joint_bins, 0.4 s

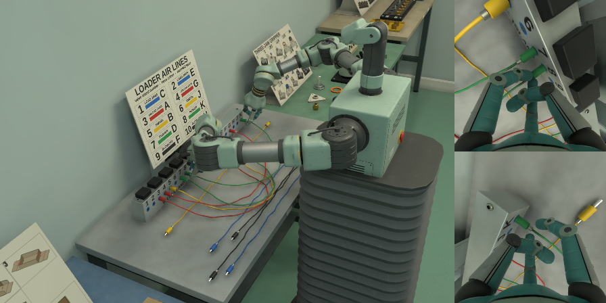R joints 90 48 -110 85 -121 63 27, 625 -338 53, 36 0 -93, -93 0 -36, 28, tips 0 28 101, 17 9 146, -17 9 146. L joints 84 24 -100 86 -138 81 46, 624 110 52, 36 0 -93, 93 0 36, 13, tips 0 -28 100, 8 0 141, -8 1 142. Torso joints 395. Base. Camera -312 1406 1160, 43 -72 -54, -87 -49 -5

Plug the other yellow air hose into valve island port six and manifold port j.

128 128 128 127 128 128 127 51 128 128 130 128 128 128 128 128 128 128 128 128 127 128 128 128 57 128 128 129 129 125 131 127 125 131 128 128 128 128
